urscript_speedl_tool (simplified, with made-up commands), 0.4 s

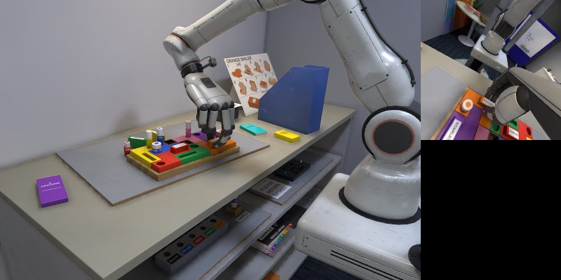R 24 340 879, 1 100 -1, 66 -2 -75, 16, tips 22 47 176, 34 84 178, 9 84 178, -15 61 79, -31 60 73. Base. Camera 1158, 1 36 93, 100 -3 0

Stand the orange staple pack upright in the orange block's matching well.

speedl(in_tool([0.000, 0.000, 0.000, 0.00, 0.00, 0.00]), a=5)
rq_move(222)
set_thumb([-0.002, -0.032, 0.008])
set_index([0.003, 0.018, 0.005])
set_middle([0.002, 0.018, 0.007])
set_ring([0.000, 0.000, 0.000])
set_little([0.000, 0.000, 0.000])
set_base([0.000, 0.000, 0.000])
